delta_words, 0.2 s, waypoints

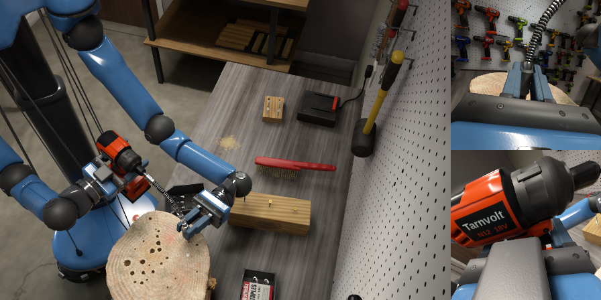R -248 811 591, 65 -1 76, 71 36 -61, 66. L -116 920 433, -62 -25 -74, -77 1 64, 21. Base. Camera 1214, -1 80 60, 100 2 0

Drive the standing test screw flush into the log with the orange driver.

R left 10 up 20 away 10 tipnear 1 tipleft 1 close 2 L left 10 up 20 away 10 tipnear 4 tipright 4 close 21 B500500500
